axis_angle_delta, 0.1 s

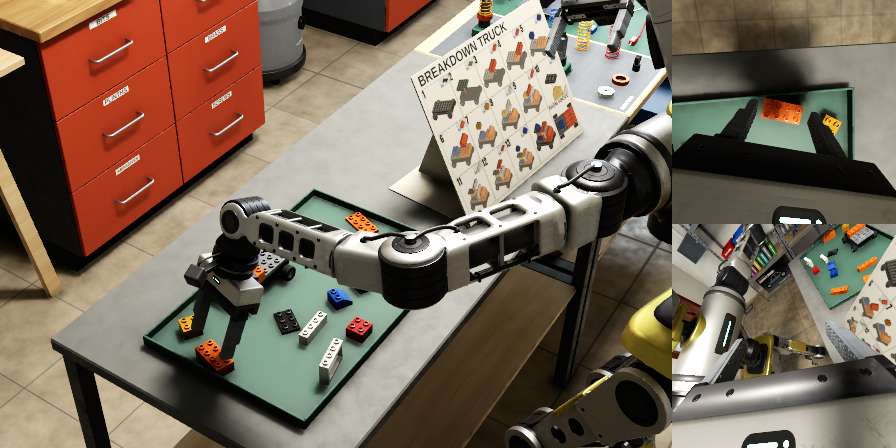R 325 -66 1171, -39 79 -48, 89 20 -40, 110. L 368 675 902, -1 38 -93, 100 1 0, 71. Base. Camera -611 1185 1989, 62 -48 -62, -62 -79 -1

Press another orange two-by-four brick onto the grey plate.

right position: 0.0 0.0 0.0
left position: 0.0 -0.2 -0.6; rotation: -1.00 -0.02 -0.04 5.9
base: 0.0 0.0 0.0
